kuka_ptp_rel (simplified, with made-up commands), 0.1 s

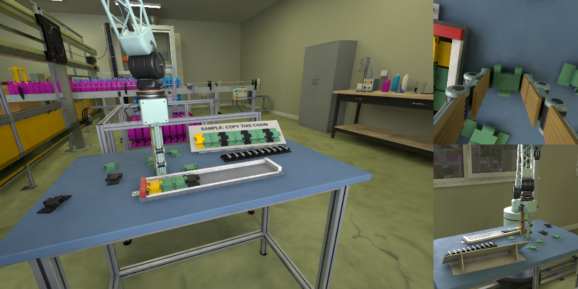R joints 30 28 123 0 29 55, 559 -310 30, 0 0 -100, 100 8 0, 52. Torso joints 27. Camera -152 -304 324, 91 -29 -31, -31 -95 -3

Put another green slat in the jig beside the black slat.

GRIP(30.4)
